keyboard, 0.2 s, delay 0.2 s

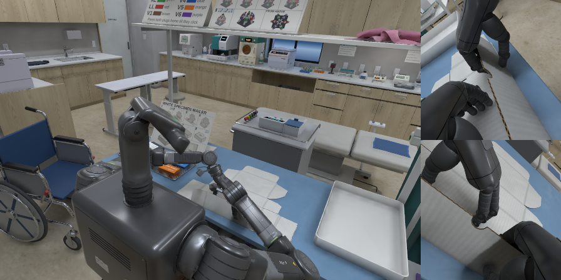R 149 762 781, -3 100 -5, 54 6 84, 0, tips 16 45 118, 20 57 122, 4 59 122, -12 62 121, -28 64 109. L 95 771 885, -2 100 -9, -86 3 52, 81, tips 14 1 124, 21 -94 125, 3 -95 125, -13 -95 121, -28 -96 107. Base. Camera 788, 2 45 89, 100 -4 0

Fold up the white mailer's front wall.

R> a1 f1 s2 q1 thumb 0 1 0 index 0 -2 -1 middle 0 -1 0 ring 0 -1 0 L> x15 middle 0 1 -1
